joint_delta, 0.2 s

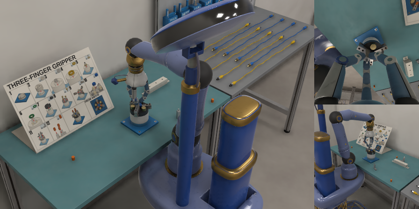R joints 24 -19 21 120 6 78 53, 315 16 144, -1 -1 -100, 53 -85 0, 11, tips 0 -12 146, 12 7 147, -13 7 146. Torso joints 390. Base. Camera -679 967 1170, 54 -58 -61, -73 -68 1

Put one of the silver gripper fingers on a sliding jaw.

R500500500500500500500489t500500500i499499499m501500499 B500500500
